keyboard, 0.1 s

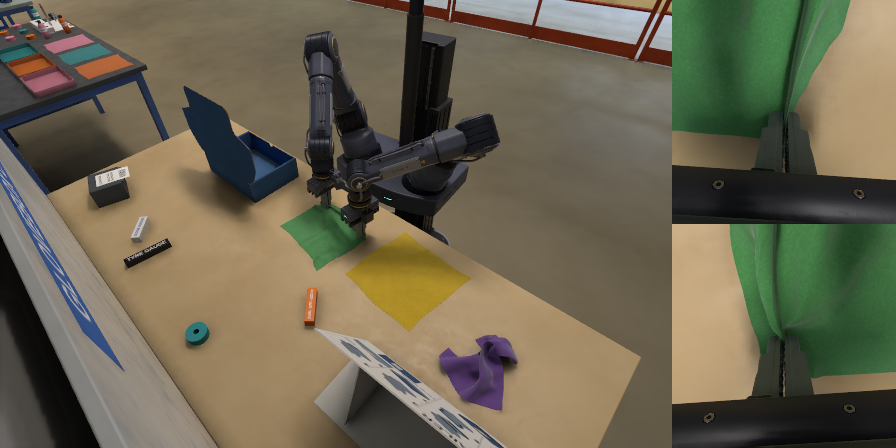R -86 857 971, 0 100 0, -75 0 -66, 2. L 23 853 824, 0 100 0, 80 0 60, 2. Base. Camera 1675, -4 70 71, 100 6 0

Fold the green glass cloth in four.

R> d2 r4 w3 e1 x2 L> d4 r4 w4
